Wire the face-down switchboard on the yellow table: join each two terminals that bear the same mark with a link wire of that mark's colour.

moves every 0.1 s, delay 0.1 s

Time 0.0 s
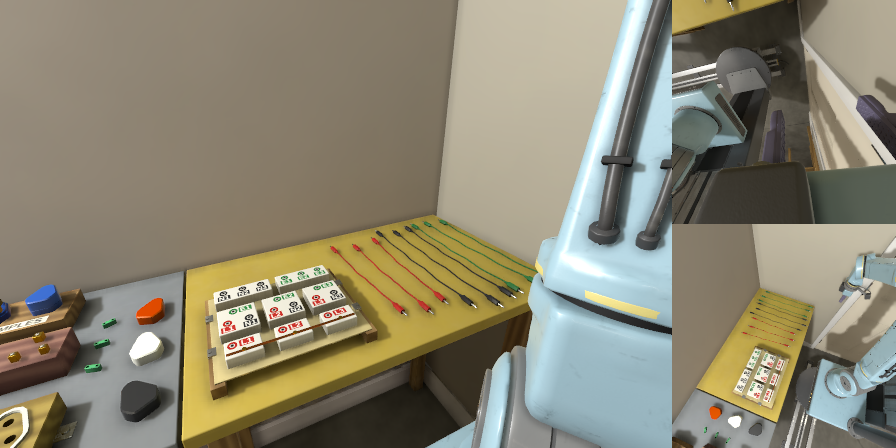C524 R611548356500600500592500538072e556463307

hold
R500502500
R500508500e500508500
R500515500e500516500
R500521500e500521500
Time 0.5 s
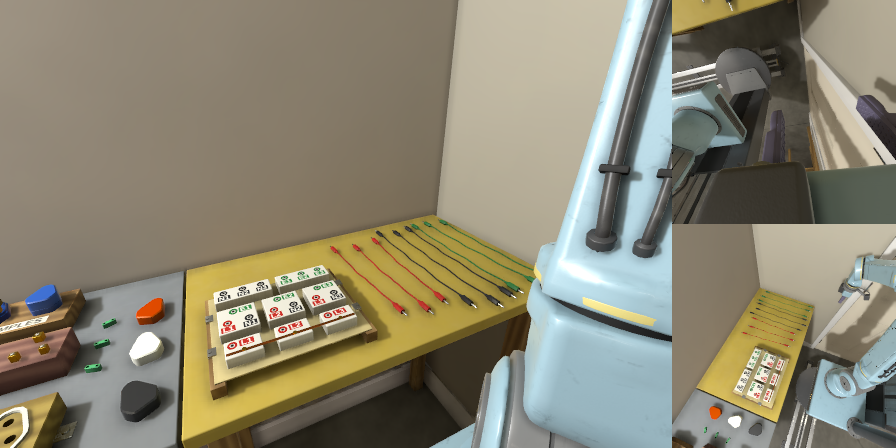C524 R611552356500600500592500538072e556467307

R500524500e501521501
R500525500e501521501
R500522500e500520501
R500520500e500520500
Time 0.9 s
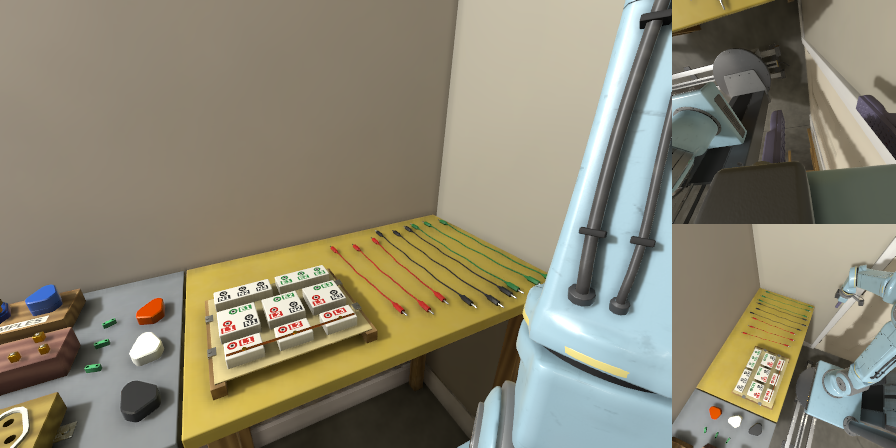C524 R611563356500600500592500538072e556476307

R500519500e500520499
R500519500e500520500
R500520500e500520500
R500520500e500520500
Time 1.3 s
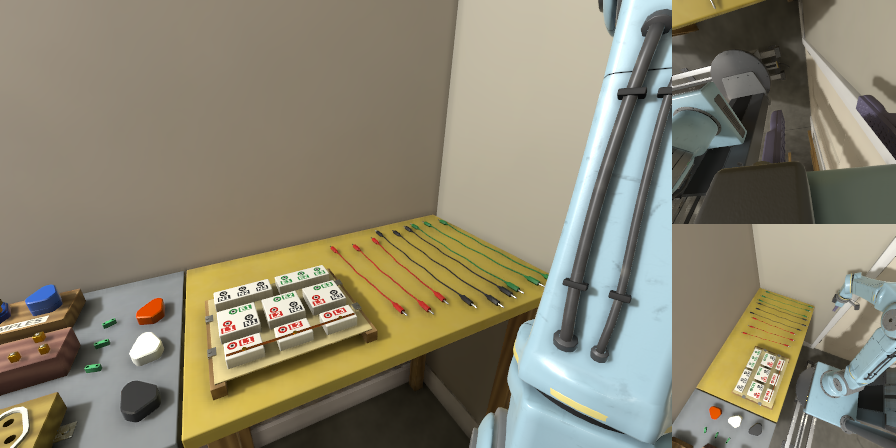C524 R611572356500600500592500538072e556485307

R500519500e500520500
R500517500e499520499
R500513500e498519498
R500506500
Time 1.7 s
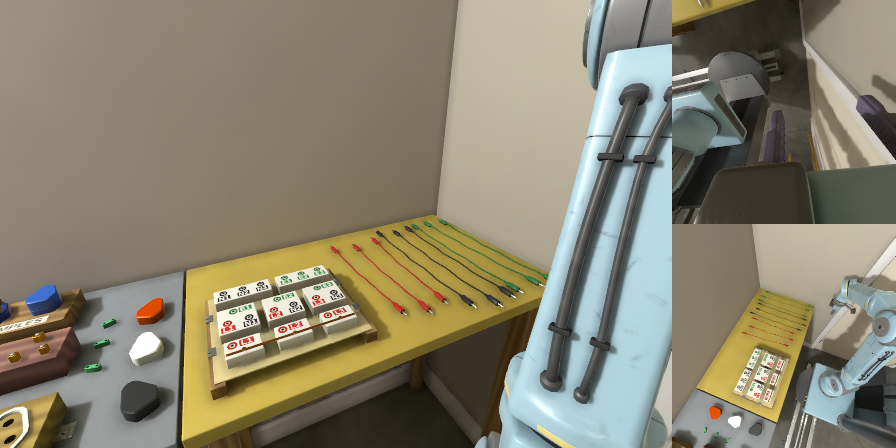C524 R611579356500600500592500538072e556494307

hold
hold
hold
hold
R485499505498500499500
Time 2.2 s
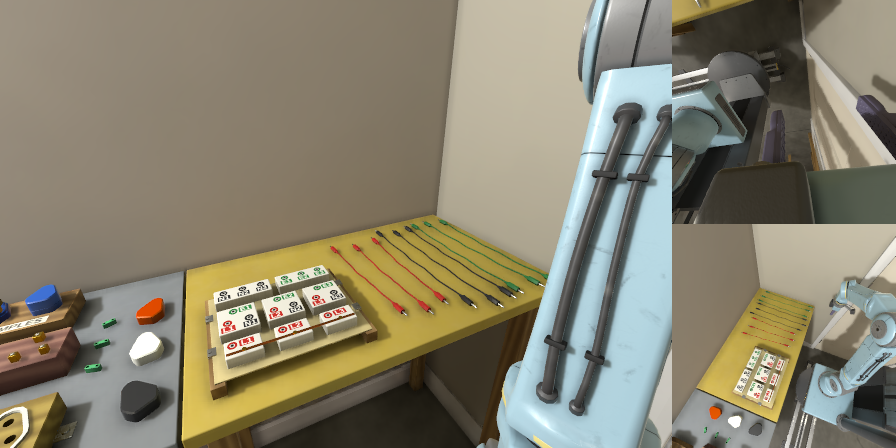C524 R611579356500600500592500538072e556494307

R469498510496500499500
R458496514495500498500
R456496514494500498500
R452496514493500498500
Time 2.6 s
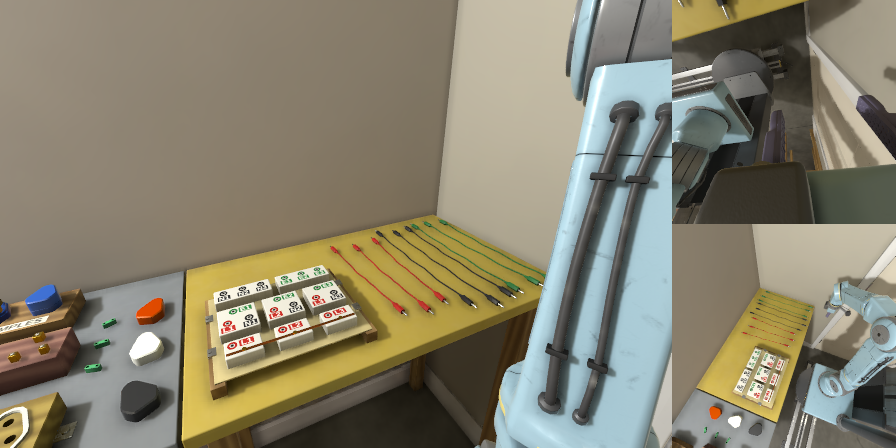C524 R597578360503600494592500538072e549493305

R452497513493500498500
R453497512494500498500
R451496512494499498500
R450496511494499498500
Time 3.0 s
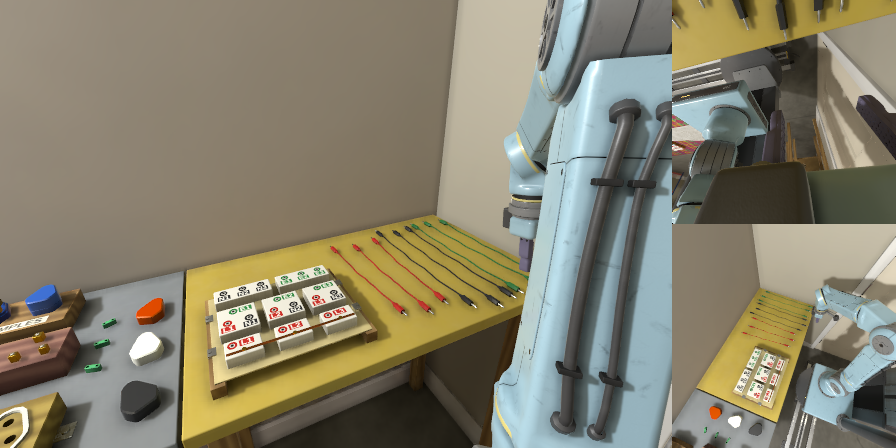C524 R576576365507599485592500538072e544492304

R451496510494500498500
R452496508493500498500
R451496507493500498500
R451497506494500498500
